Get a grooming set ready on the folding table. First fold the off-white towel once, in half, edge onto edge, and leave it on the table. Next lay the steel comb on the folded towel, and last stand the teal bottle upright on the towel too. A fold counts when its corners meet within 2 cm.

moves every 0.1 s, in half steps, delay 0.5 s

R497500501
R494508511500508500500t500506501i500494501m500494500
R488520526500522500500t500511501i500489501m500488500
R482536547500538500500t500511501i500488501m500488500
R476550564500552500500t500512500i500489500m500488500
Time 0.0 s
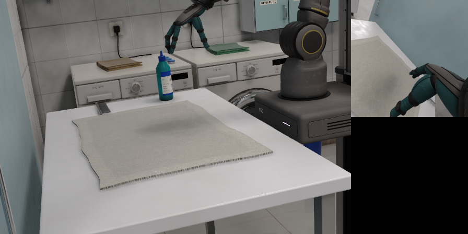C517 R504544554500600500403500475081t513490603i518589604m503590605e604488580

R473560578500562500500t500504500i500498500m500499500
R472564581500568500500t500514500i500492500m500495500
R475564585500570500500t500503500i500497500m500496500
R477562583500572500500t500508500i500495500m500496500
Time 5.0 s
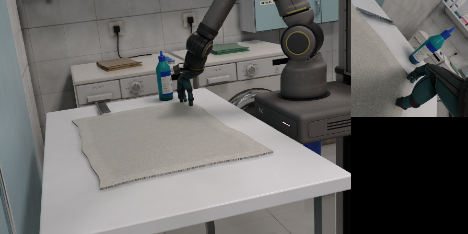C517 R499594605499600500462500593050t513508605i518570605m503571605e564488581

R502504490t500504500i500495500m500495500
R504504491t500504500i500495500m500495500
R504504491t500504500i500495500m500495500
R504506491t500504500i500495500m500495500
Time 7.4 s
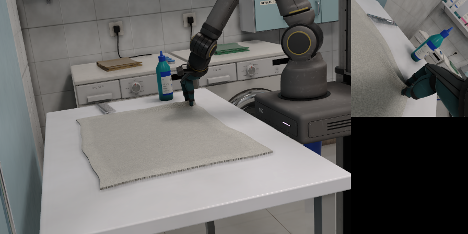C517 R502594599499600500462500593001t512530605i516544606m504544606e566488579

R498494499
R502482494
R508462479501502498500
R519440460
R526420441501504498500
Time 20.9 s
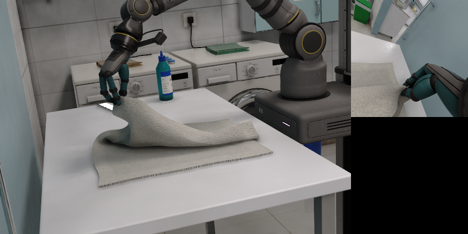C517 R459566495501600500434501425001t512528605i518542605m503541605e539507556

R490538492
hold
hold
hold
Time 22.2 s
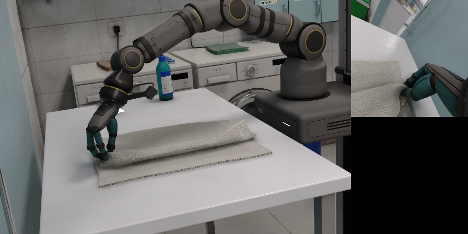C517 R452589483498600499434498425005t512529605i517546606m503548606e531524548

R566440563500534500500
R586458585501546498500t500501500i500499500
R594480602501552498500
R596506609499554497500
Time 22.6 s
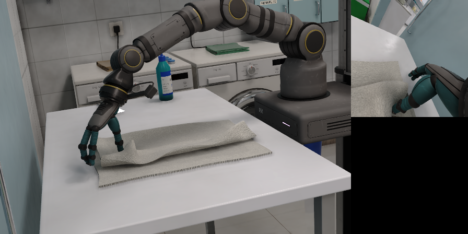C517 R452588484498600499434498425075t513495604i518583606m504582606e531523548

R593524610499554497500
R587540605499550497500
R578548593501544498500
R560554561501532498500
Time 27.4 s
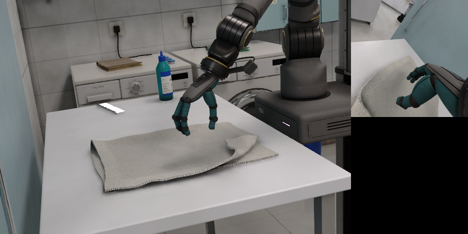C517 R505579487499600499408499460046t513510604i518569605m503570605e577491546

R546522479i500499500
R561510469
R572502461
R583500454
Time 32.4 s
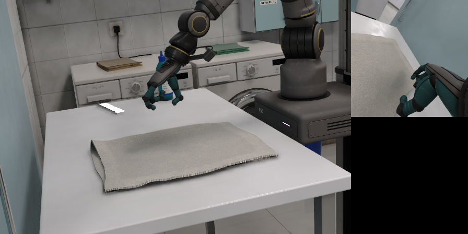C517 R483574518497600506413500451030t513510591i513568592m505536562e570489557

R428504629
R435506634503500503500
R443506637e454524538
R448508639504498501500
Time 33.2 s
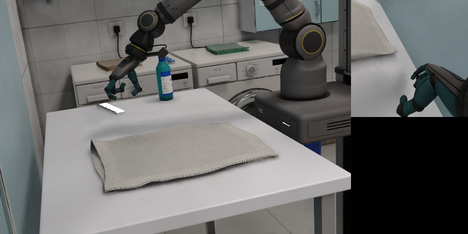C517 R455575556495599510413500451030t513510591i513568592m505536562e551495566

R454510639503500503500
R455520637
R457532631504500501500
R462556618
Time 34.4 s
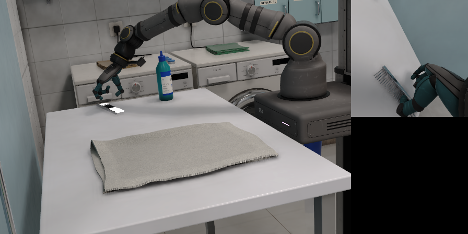C517 R435589616493599513414501450030t513510591i513568592m505536562e529522593

hold
R500498500
R501498498
R501496498
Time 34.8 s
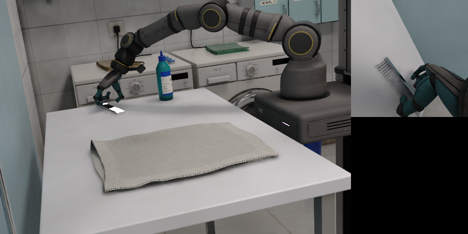C517 R434594619493599514414501450030t513510591i513568592m505536562e527528595

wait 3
R500500500
R500504500
R501506503
R501510503499500502500
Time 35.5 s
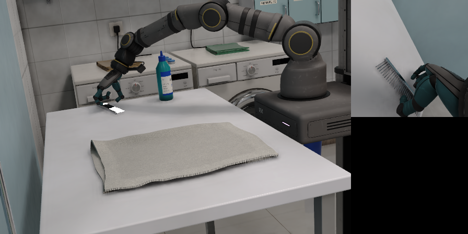C517 R434593619493599514413501450030t513510591i513568592m505536562e527527595

R500510504
R500510504
R500510504
R501510503
R500510500
R500510500
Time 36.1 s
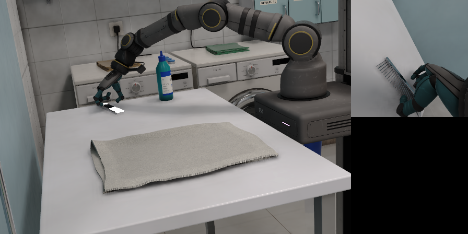C517 R435594619493599514413501450030t513510591i513568592m505536562e527527595

R500510500
R500510500
R500510500
R500510500
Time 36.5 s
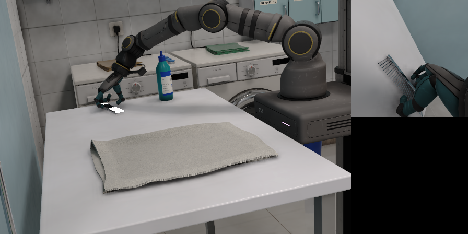C517 R435596619492599513414500450030t513510591i513568592m505536562e527528596

R500500500
Ri499501500
hold
hold
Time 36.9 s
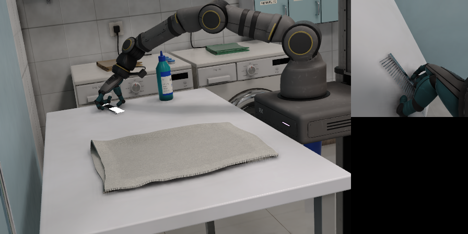C517 R435598620492599513413500450030t513510591i513568592m505536562e527529596

hold
Rt499500499
hold
Rt501506500i501495501
Rt501505500i501495500
hold
Rt500503500i500495500
Rt500502500i500495500
Ri500495500
R500502500t500498500i500499500
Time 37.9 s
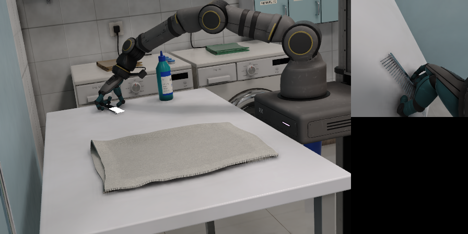C517 R435598619492599513413500450026t513513591i513567591m505536562e527529596

Rt500501499i500498499m500500498
R500504500t500502499m500500497
Rt500504499i500496499
Rm500500497
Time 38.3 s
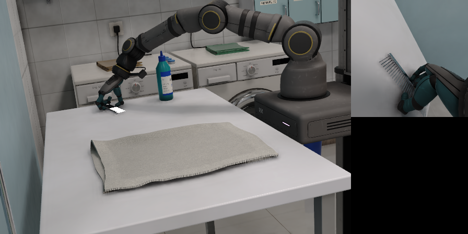C517 R435598619492599513413500450021t513516591i514562591m505536562e527529596

Rt501503500m500500497
hold
R500504500m500500497
hold
hold
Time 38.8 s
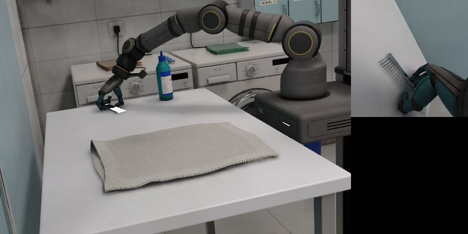C517 R435598619492599513413500450020t513516590i514561591m505537559e527529596

R500496500
R500492500
R500480500
R501468498
R504450489
R508436473m500501499
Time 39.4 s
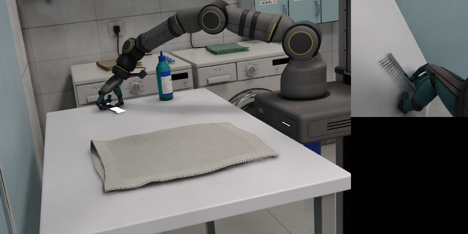C517 R435598620492599513414500450020t514517590i514561591m505537555e527529596

R518434441500502500500
R529442406500504500500
R537454379500506500500
R542464366500508500500
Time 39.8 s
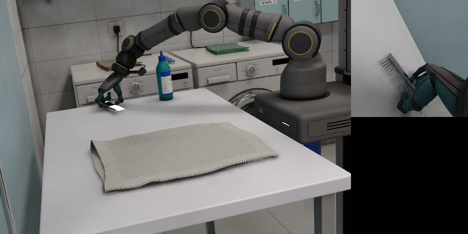C517 R435595619492599513413500450020t514516591i514561591m505537555e527528596

R542472360500508500500
R542476360500508500500
R542478358501506498500t499503498
R544480360501506498500
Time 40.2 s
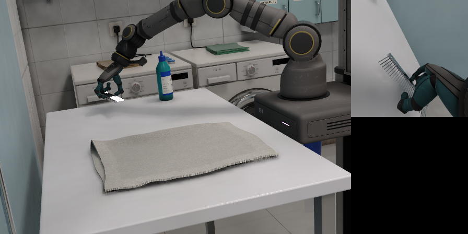C517 R437586609492599513413500451020t514516591i514561591m505538554e530518591

R542482358500506500500
R542484360500506500500
R542488360498508499500
R542492360498508499500
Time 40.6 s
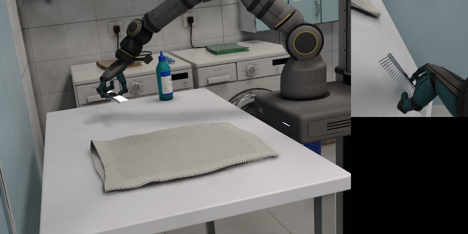C517 R444581587492599514411499455020t514516591i514561591m505538554e538504579

R542494360498508499500
R542498358500508500500e540500415
R542502358500508500500e540508410
R542506358500508500500e541516407
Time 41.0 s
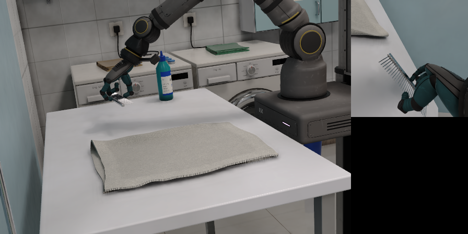C517 R452578561493599515409500459020t513517590i514561591m505538554e548497566

R542510358500506500500
R542512358500506500500
R542514358500508500500
R542518360500508500500
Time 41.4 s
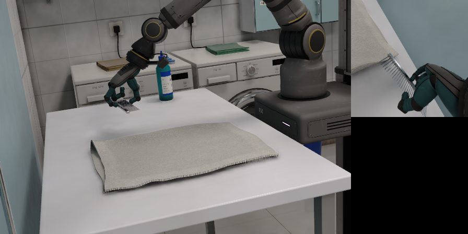C517 R457578542494599514407500463020t513517590i514561591m505538554e552496557

R541524362499508502500
R540534365499506502500
R536552381
R529566404500502500500
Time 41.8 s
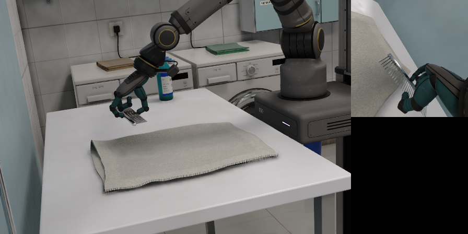C517 R464580519495599515406500466020t513517590i514561591m505538554e559499542

R519568439
R510558467
R504536489
hold
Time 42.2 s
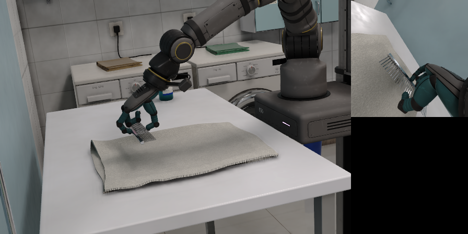C517 R471584496495599515405500470020t513517590i514561591m505538554e564507529

hold
Rt500502500i501495499
hold
hold
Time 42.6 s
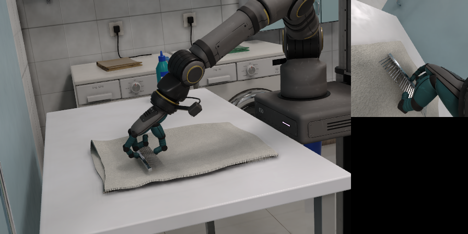C517 R474594486495599516404500471020t513517590i514561591m505538554e565516521

hold
hold
R499500504
hold
hold
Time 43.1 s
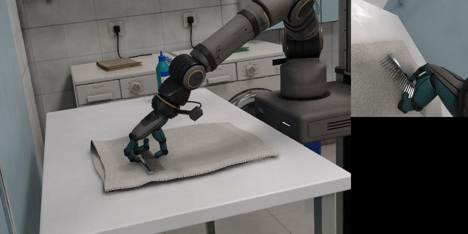C517 R474595486495599515404500471020t513517591i514561591m505538554e565518520

hold
Rt500501500i500498500
Rt499500500i500499500
Rt500499500i500501500
Rt500498500i500502500
Rt500497500i500502500
Rt499497500i500503500
Rt499493501i499509501m500499503
R499500502t499489507i499513508m500500505
Rt500487512i499516513m500499506
Rt500480510i500519509m500500505
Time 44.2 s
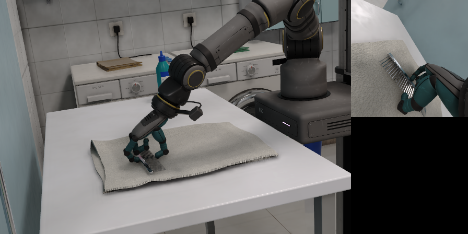C517 R474596486495599515404500471023t513515591i514563592m505538554e565518520

Rt502481505i501519503
R496514505501502498500i502517499m500500502
Rt503485497
Rt503486496
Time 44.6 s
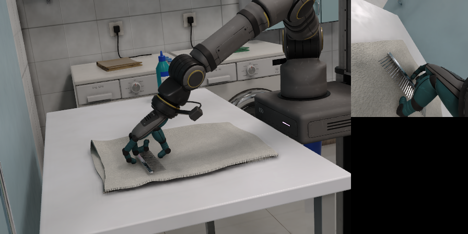C517 R474595486495599515404500471034t512508595i513571597m505537558e565518520

Rt503485496i501502500
Rt504485495i501501500
Rt504485495i501500500
Rt504486495
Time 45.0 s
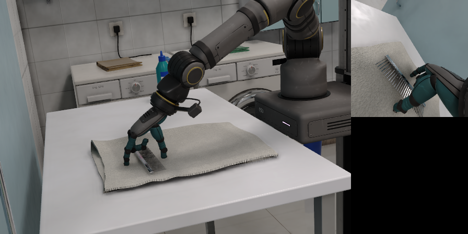C517 R473594486495599515404499471050t512498605i514585604m505537562e565517521

Rt504490496i500499500
Rt504494498i500497501
Rt503498499i500496501
Rt501501500i500495502
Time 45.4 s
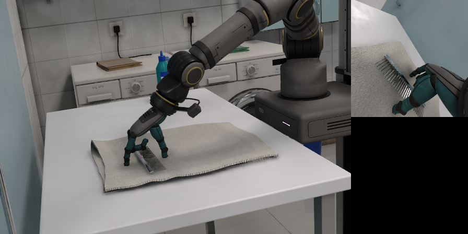C517 R473594486495599515404499471053t512494604i514584605m505536562e565517521

Rt501502501i500494502
R503512503t500503501i500493502
Rt500503501i501492501
Rt501504501
Rt500504502i501492502
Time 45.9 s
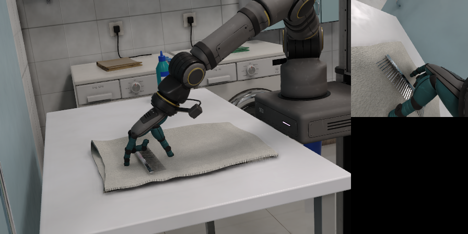C517 R473594486494599515404498471063t515485601i513584604m505536562e565517521

Rt502505502i502492502
Rt500505502i502491502
Rt502505502i502490502
Rt502506502
hold
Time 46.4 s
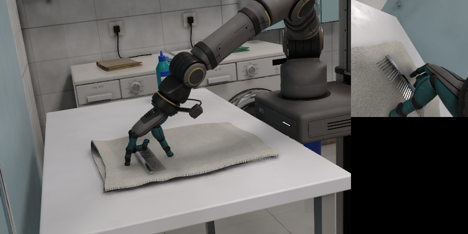C517 R474594486494599514404498471061t514486601i512584605m505536562e566517520

Rt503506502
Rt502506502
Rt502507502
hold
Rt502508501
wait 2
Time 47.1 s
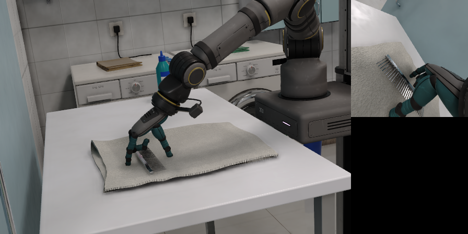C517 R474594486494599515404498471059t515488602i513582605m505536562e566517520

hold
Rt502501500
Rt502500499
hold
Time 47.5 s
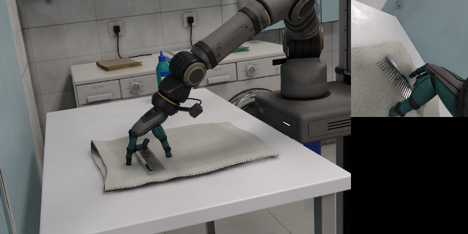C517 R474594486494599515404499471055t515492603i513582606m505536562e565517521

hold
hold
hold
hold
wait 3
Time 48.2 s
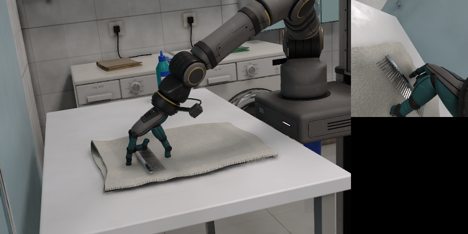C517 R474594486494599515404498471054t515492602i513581606m505536562e566517521

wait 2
R499512502
R499510502
R499494504i502493501
R500468506
R495440519503504497500i501494501
R486414542507510498500t499500501
R477410573511518500500t497497501i499509498e508472518
R467424599515524501500t496497501i498513497e503480514
R461440616517528500500t497497500i498512497e496488511
R458450625517530500500i499507498
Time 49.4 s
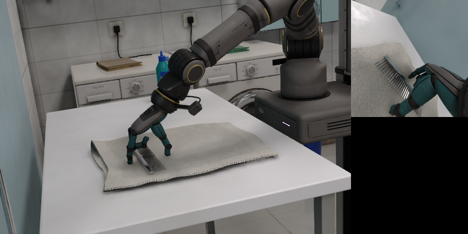C517 R473590486495599515404500472050t517493602i515575607m505536562e566515522

R458454629519532501500
R458454629519532501500
R462456631519532501500
R464458632520532499500
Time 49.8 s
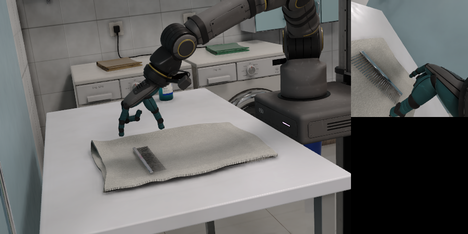C517 R470578498497598521402501481058t514490603i513584605m505536562e567511524

R469462636520532499500
R474464638520532497500
R480468638520532497500
R487470638518532496500e466512511
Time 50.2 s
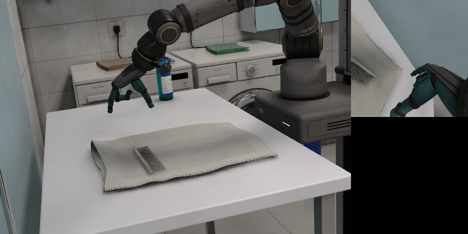C517 R463570521502595532400502500061t513489603i513589603m505536562e563510526

R493474638518532496500
R499476640517532494500
R504480643517532494500
R511484643518532492500
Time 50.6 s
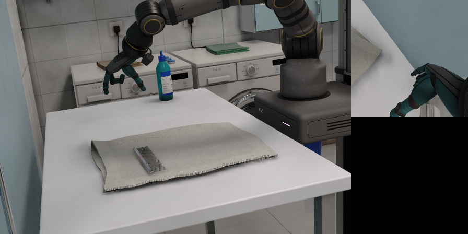C517 R459564540509591540401502516061t513489603i513589603m505536562e559510528

R515486642518532492500
R520490640518532492500
R522490641518532492500
R524492641516532491500
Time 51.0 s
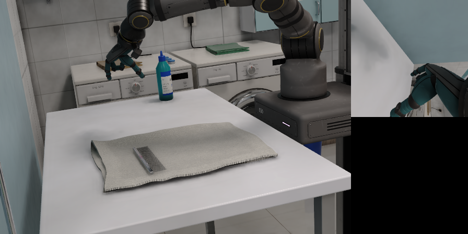C517 R458560563519586547406502534061t513489603i513589603m505536562e554512531

R527494640516530491500
R528500641516528491500
R534514632514526492500e462524528
R542530621511520493500e469524520
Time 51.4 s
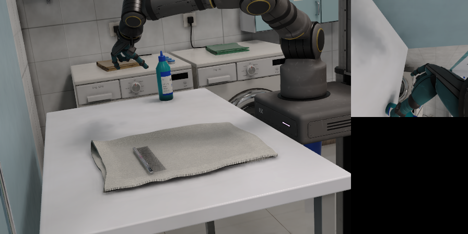C517 R461558585531581550414502550061t513489603i513589603m505536562e548513534

R544544600508514496500
R543546574
R532538546
hold
